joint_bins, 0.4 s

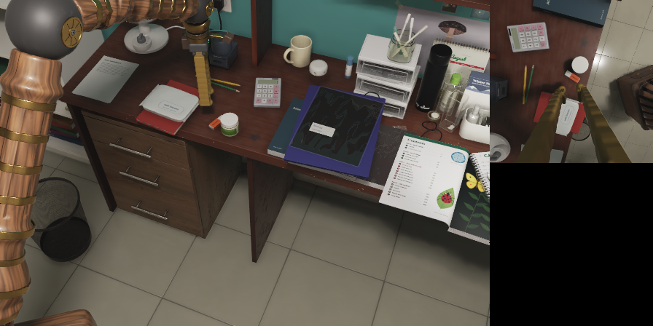R joints -51 38 86 0 56 66, 614 740 122, 0 -1 -100, -26 -97 1, 29. Camera 492 -485 1276, 12 62 -77, 97 -23 -4

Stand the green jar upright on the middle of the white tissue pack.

138 127 131 128 125 172 158
